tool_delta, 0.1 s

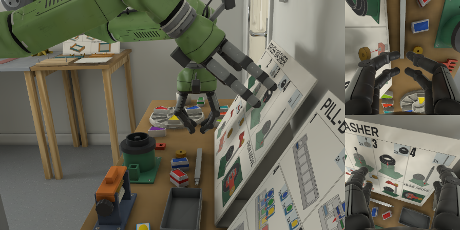R 121 161 602, 70 71 13, 18 0 -98, 126, tips 18 -74 147, 18 74 147, -18 74 147, -18 -74 147. L 47 314 780, 0 100 0, -99 0 12, 10, tips 18 14 145, 18 -12 144, -18 -12 144, -18 12 144. Base. Camera 1197, -2 34 94, 100 5 0

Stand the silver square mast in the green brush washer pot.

R500500500t500500500i500500500m500500500r500500500 L500500506500500500508t500504502i500495503m500495503r500505503 B500500500
